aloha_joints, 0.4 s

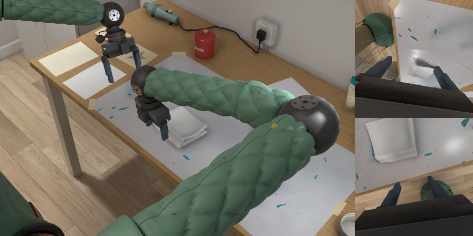R joints 95 10 -109 105 82 -72 102, 641 180 121, 13 -1 -99, -8 -100 0, 70. L joints 95 66 -110 95 119 -73 -72, 735 445 138, -17 -43 -89, 99 -7 -15, 110. Torso joints 666. Camera 37 -527 1070, 50 51 -70, 71 -70 0
[1.661, 1.160, -1.921, 1.659, 2.079, -1.271, -1.261, 1.00, 1.665, 0.167, -1.898, 1.839, 1.440, -1.265, 1.775, 0.64, 0.666]

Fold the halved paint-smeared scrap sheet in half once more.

[1.661, 1.161, -1.920, 1.661, 2.079, -1.274, -1.260, 1.00, 1.665, 0.166, -1.897, 1.839, 1.440, -1.266, 1.777, 0.64, 0.666]
